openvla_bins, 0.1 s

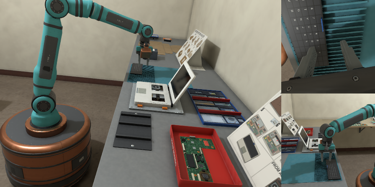R 20 -211 1455, -6 92 39, 99 1 12, 47. Camera 478, 9 -90 -43

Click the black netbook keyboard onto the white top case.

127 126 134 129 132 132 109
